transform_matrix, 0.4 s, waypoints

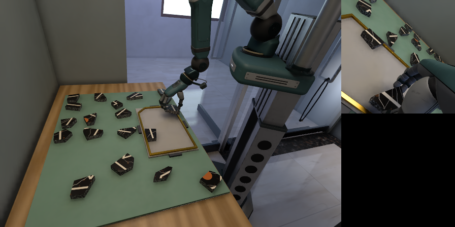R 371 162 67, -4 -5 -100, 89 46 -6, 48, tips 16 14 124, 21 76 125, 4 78 126. Base. Camera 261 866 515, 13 -82 -56, -97 -23 11
matrix: -0.461 0.887 -0.041 0.371 0.887 0.459 -0.050 0.162 -0.026 -0.060 -0.998 0.067; gripper: 0.048; thumb: 0.016 0.014 0.124; index: 0.021 0.076 0.125; middle: 0.004 0.078 0.126
base: 0.000 0.000 0.000

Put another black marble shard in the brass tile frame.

matrix: -0.473 0.881 -0.014 0.372 0.880 0.472 -0.051 0.162 -0.039 -0.036 -0.999 0.058; gripper: 0.033; thumb: 0.016 0.024 0.123; index: 0.020 0.071 0.124; middle: 0.005 0.072 0.124
